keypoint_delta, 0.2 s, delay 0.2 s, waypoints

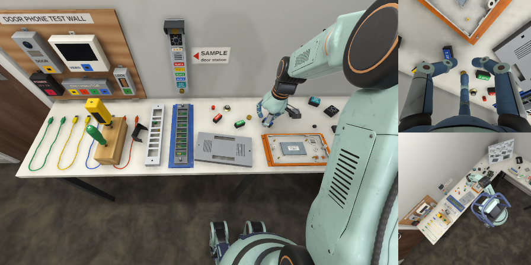R 280 603 434, 0 100 1, -99 0 -15, 32, tips 0 -24 146, 21 12 146, -21 12 146. Base. Camera 682, 0 85 52, 100 0 0

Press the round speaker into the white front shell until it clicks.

R458500530495501498503501502t500499500i498499499m501500500 B500500500
